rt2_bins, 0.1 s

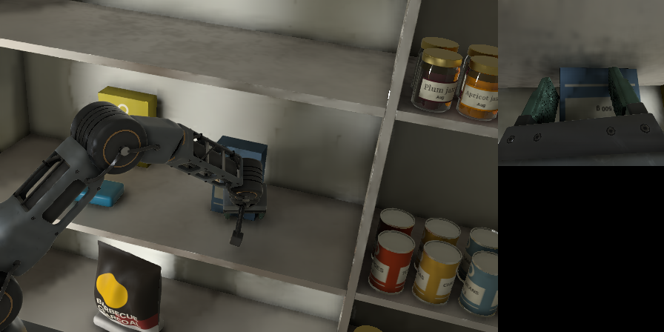R 601 -292 32, 62 12 -78, -29 96 -8, 66. Camera -535 -551 760, 86 20 -46, 27 -96 9

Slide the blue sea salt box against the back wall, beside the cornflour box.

0 137 142 128 128 128 128 76
